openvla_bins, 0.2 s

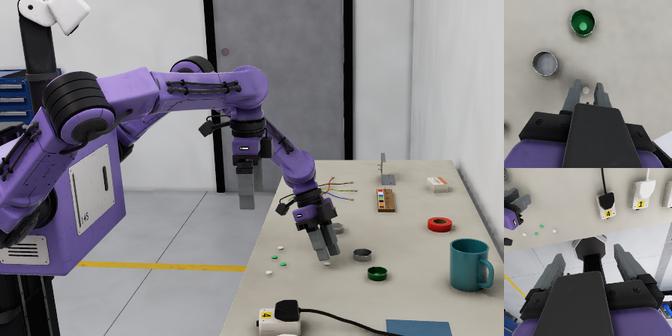R -1 52 1210, 5 96 29, -17 29 -94, 94. L 181 201 1438, 33 94 -4, -73 23 -65, 28. Camera 651, -5 -96 -29

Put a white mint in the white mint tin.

128 128 128 128 128 128 255 129 134 130 128 128 128 77
